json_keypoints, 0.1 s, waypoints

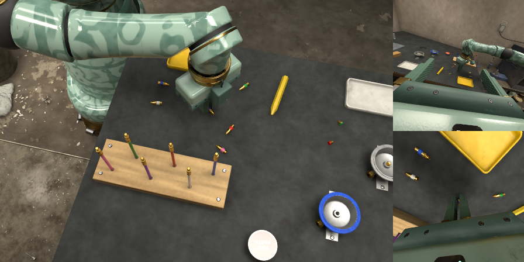R 615 -23 12, 1 1 -100, -2 100 1, 7. L 453 257 240, 66 -74 -10, -74 -67 6, 110. Camera 861 -238 627, -32 24 -92, 60 80 0
{"right": {"points": [614.2, -23.6, 132.3, 615.3, -36.3, 12.2, 614.8, -9.2, 12.4]}, "left": {"points": [373.9, 346.5, 251.9, 405.0, 213.8, 244.3, 501.5, 300.6, 236.3]}}

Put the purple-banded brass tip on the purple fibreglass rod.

{"right": {"points": [613.0, -22.7, 131.5, 615.1, -34.1, 11.4, 614.6, -9.3, 11.6]}, "left": {"points": [374.6, 345.7, 252.4, 405.6, 213.0, 244.7, 502.1, 299.7, 236.8]}}
